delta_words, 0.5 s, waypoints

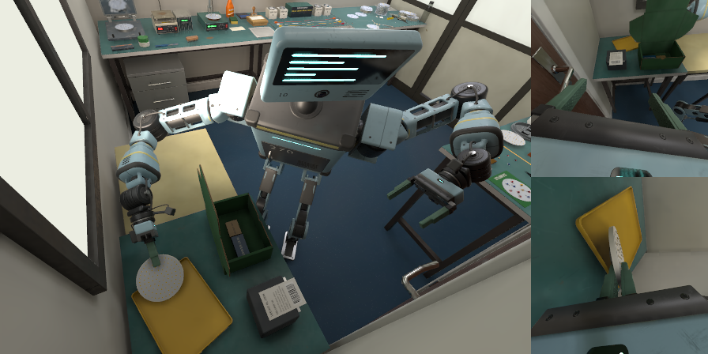R -263 770 302, 39 47 -79, 22 -88 -42, 7. L 436 542 385, -79 48 -38, -28 28 92, 110. Base. Camera 828, 7 75 65, 100 -9 0

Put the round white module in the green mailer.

R left 6 up 57 away 12 tipaway 0 close 7 L right 0 B500500500
